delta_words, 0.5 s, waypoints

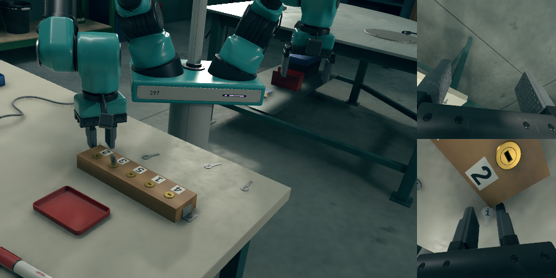R -182 417 754, 1 100 -1, -87 0 -50, 27. L 277 282 970, 0 100 0, 100 0 -7, 94. Camera 1289, 5 45 89, 99 -12 0

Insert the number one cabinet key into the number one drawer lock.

R left 1 down 10 near 3 tipaway 0 L right 0
